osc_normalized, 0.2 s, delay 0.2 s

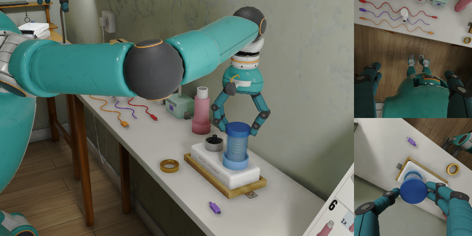R 476 -460 150, 0 1 -100, -45 89 1, 52, tips 0 -35 145, 12 34 146, -12 35 146. L 289 91 368, 1 0 -100, 0 -100 0, 126, tips 0 75 145, 12 -74 147, -12 -74 147. Camera -170 -1062 572, 56 72 -42, 79 -61 1

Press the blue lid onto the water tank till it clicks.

[0.011, 0.029, 0.119, 0.000, 0.001, 0.015, -0.02, 0.000, -0.023, 0.000, 0.000, 0.010, 0.000, 0.000, 0.022, 0.000, -0.001, 0.000, 0.000, 0.000, 0.000, 0.000, -1.00, 0.000, 0.000, 0.000, 0.000, 0.000, 0.000, 0.000, 0.000, 0.000]
